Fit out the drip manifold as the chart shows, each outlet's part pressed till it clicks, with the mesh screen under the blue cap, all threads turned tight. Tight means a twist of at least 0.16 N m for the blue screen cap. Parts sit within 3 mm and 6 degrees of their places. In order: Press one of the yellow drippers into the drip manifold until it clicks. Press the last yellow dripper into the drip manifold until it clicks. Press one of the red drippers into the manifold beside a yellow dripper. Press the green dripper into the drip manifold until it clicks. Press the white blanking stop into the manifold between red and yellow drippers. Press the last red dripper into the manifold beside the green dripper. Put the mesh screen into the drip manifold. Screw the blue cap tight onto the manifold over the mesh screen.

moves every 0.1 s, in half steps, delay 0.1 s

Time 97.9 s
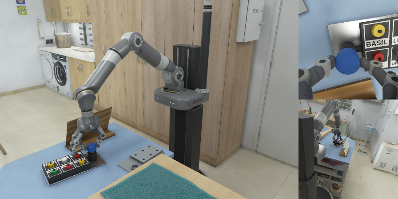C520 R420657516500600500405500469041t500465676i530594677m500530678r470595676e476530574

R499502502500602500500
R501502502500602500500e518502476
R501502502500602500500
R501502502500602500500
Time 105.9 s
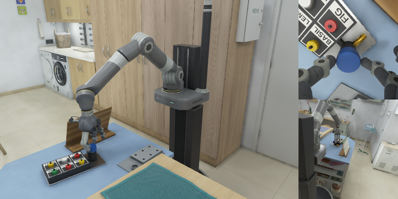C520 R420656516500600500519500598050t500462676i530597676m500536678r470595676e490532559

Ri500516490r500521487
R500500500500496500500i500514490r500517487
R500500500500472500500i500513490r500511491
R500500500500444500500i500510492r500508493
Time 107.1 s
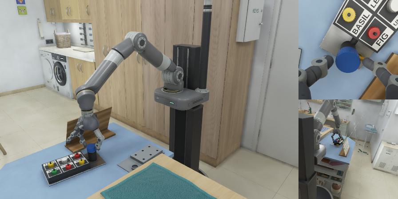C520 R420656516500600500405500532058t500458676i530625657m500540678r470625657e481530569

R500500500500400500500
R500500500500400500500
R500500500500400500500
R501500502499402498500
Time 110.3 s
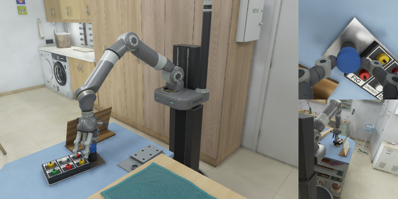C520 R420657516500600500462500408042t500466676i530602673m500531678r470602673e470531581

R500498500500606500500
R500496500500606500500
R500498500500606500500r500498501
R500498500501606502500
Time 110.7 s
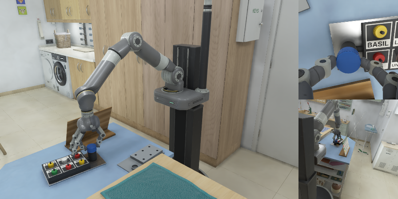C520 R420657516501600500406501465042t500466676i530598676m500531678r470599675e475530575

R500496500501606502500e521496479
R498498501498606501500
R498498501498606501500
R498496501500608500500
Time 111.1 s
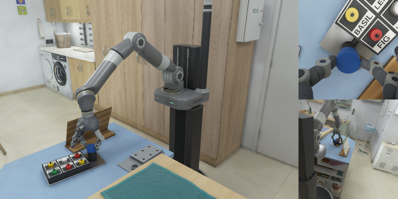C520 R420657516501600500411501545042t500466676i530598676m500531678r470598675e480530570

R500498500500608500500
R500498500501606502500
R498496501501604502500
R498496501500592500500
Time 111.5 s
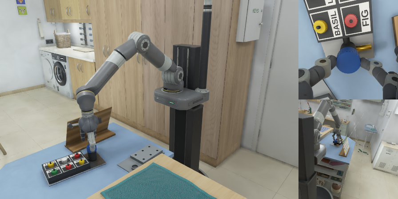C520 R420657516500600500472500596042t500466676i530598676m500531678r470598676e485530563

R498496501500574500500t500513496i500500499m500480494r500499500
R498496501502546499500t500506499i500500499m500491498
R500494500502518499500t500499500i500501500m500501500r500501500
R501496502501504502500t500498500i500501500m500501500r500501500
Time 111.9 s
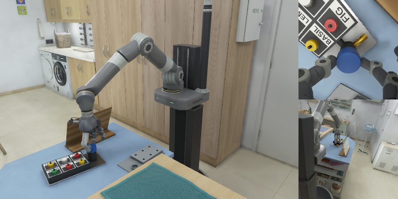C520 R420657516501600500519500598043t500466676i530597675m500532678r470596676e489532559

R501496502t500497500m500502500
Rt500496500m500503500
Rt500494500i500511494m500506499r500511494
Rt500495500i500516490r500515491
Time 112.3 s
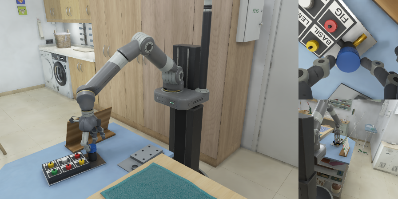C520 R420656516500600500519500598050t500462676i530598675m500536679r470598676e490531559

Rt500497500i500519487r500515491
R500502500499498498500i500515489m500501500r500511492
R500502500499474498500i500511491r500510492
R499500502500444500500i500507494r500509493
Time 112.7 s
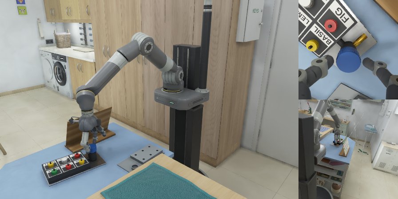C520 R420657516500600500516500599058t500459676i530619662m500540678r470615665e490532559

R501498502500420500500r500508493
R500500500500404500500i500505496r500505495
R500500500500396500500r500503497
R500500500500396500500e472494533
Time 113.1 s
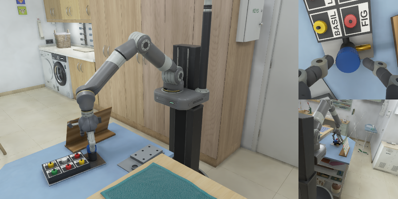C520 R420657516500600500453500588057t500459676i530623659m500540678r470623658e486530563

R500500500500396500500i500501499
R500500500500396500500
R500500500500396500500
R500500500500396500500
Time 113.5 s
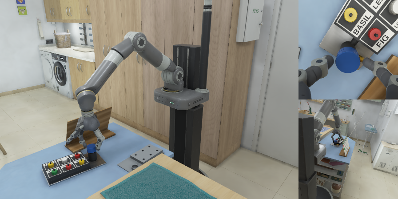C520 R420657516500600500404500528057t500459676i530625657m500540678r470625657e480530569

R500500500499396498500
R500500500500396500500
R501500502500396500500
R501500502502396499500
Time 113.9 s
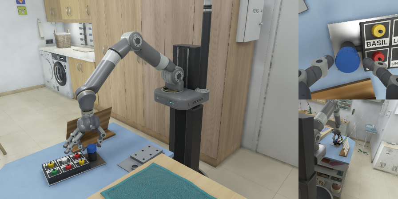C520 R420657516500600500414500450057t500459676i530625657m500540678r470625657e475530575

R500500500502396499500
R500500500500396500500
R500500500499396498500
R501500502500396500500e475512528
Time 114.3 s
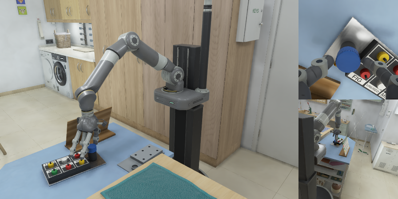C520 R420657516500600500476500403057t500459676i530625657m500540678r470625657e471531580

R500502500500396500500
R500500500500398500500
R500500500500396500500
R500500500500396500500
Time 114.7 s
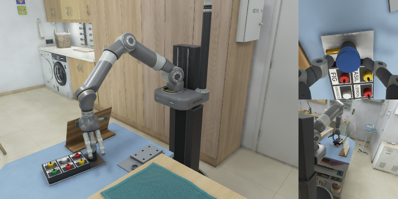C520 R420657516500600500553500415057t500459676i530625657m500540678r470625657e466534586

R500500500500396500500
R500500500500398500500t500503500m500498500
R500502500502418499500t500505500m500495500
R500500500502444499500
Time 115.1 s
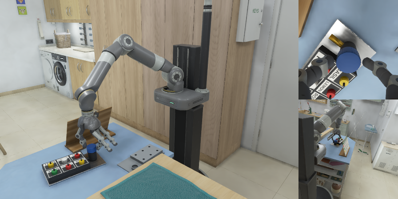C520 R420657516500600500597500477056t500460676i530625657m500539678r470625657e462536590

R500500500500470500500t500505500m500495500
Rt500505500m500495500
Rt500505500m500495500
Rt500501500m500498500
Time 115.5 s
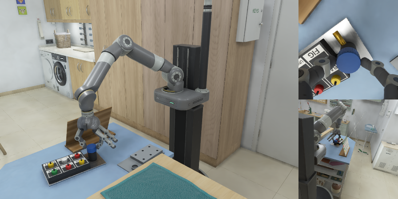C520 R420657516500600500600500497046t500465676i530625657m500534678r470625657e461537591

R500500500500502500500t500507498i500497503m500489497r500496504
R500500500500526500500t500513496i500493506m500480494r500493506
R500500500500558500500t500516495i500493506m500476492r500493506
R500498500500580500500i500492506m500477493r500492506
R500498500500594500500t500516496i500492506m500477493r500492506e511490488
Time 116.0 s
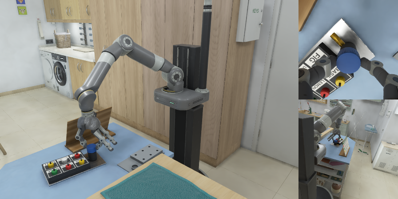C520 R420657516500600500597500475042t500466675i530619662m500532677r470619662e462536590

R500498500500600500500i500492506r500492506
R500498500500604500500i500492505r500492505
R500498500501606502500t500515496i500492505m500476493r500492505
R500498500501606502500i500492505r500492505
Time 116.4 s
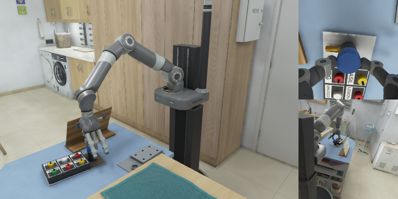C520 R420657516501600500554500416042t500467675i530610668m500532677r470610668e465534586

R500498500500606500500i500492505r500492505
R498498501500606500500r500492504
R498498501500606500500
R498498501500606500500
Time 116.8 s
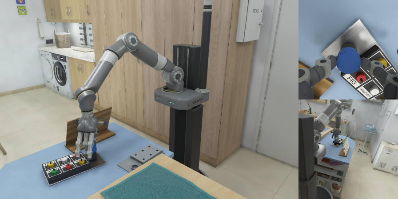C520 R420657516500600500475500403042t500467676i530601674m500532677r470601674e470532581

R498498501500606500500r500496501e517494481
R498498501501604502500
R498498501500604500500
R498498501500606500500
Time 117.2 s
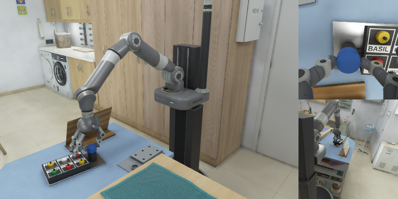C520 R420657516500600500413500451042t500466676i530600675m500532677r470595676e474530576

R498498501500606500500
R499498502500606500500
R499498502500606500500
R501498502500604500500
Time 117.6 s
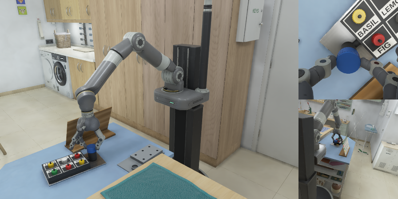C520 R420658516500600500405500530042t500466676i530600675m500532677r470594676e479530570

R501498502500592500500
R501498502500576500500
R501498502500552500500
R501498502500532500500e503502497
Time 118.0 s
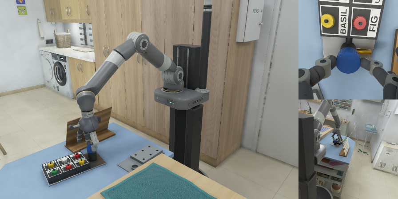C520 R420658516500600500447500585042t500466676i530600675m500532677r470594676e484530564

R501498502502522499500
R501498502500520500500
R501498502500516500500
R501498502500510500500
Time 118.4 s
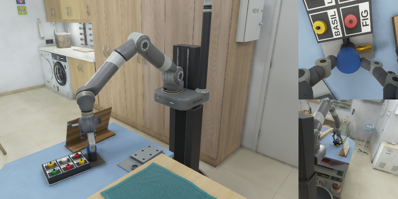C520 R420658516500600500464500593042t500466676i530600675m500531677r470594676e485531563

R500498500500508500500
R501498502500508500500
R501498502500508500500
R501498502500508500500
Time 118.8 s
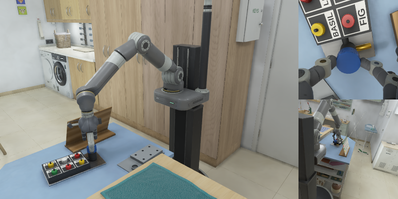C520 R420658516500600500470500595042t500466676i530600675m500531677r470594676e486531563

R501498502500512500500
R501498502500518500500
R500498500500518500500
R500498500500512500500
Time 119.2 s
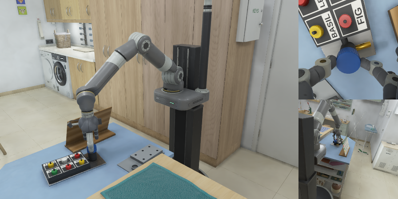C520 R420658516500600500478500598042t500466676i530600675m500531677r470594676e486531562

R501496502500510500500
R501496502500510500500
R500500500500498500500
hold
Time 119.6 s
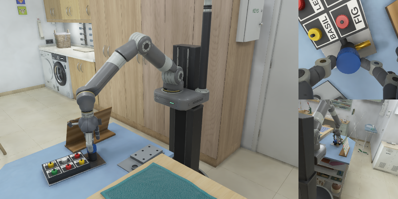C520 R420658516500600500485500599042t500466676i530600675m500531677r470594676e487531562

hold
hold
hold
R500498500498508501500
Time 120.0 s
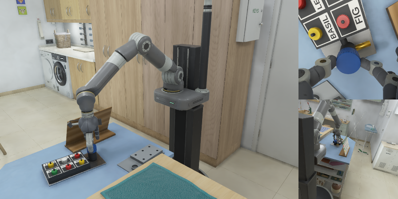C520 R420658516500600500482500598041t500466676i530600675m500531677r470594676e487531562

R500498500498516501500
R500498500500520500500
R500498500499522498500
R502498501
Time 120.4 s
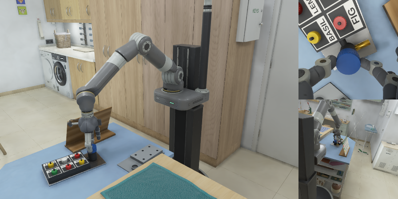C520 R420658516500600500492500600041t500466676i530600675m500531677r470594676e487532561

hold
hold
Rt500508498m500489497
R504492501500500500500t500499500m500499500
R504476501t500498500m500501500
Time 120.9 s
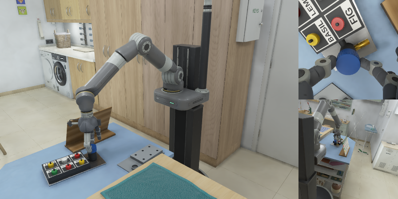C520 R420658516500600500495500600042t500466676i530600675m500531677r470594676e487532561

R504452499t500498500m500502500
R502422499498500501500t500498499m500502499
R502404499t500493500i500507496m500507500r500509496
R501396502t500486500i500514491m500514500r500519490
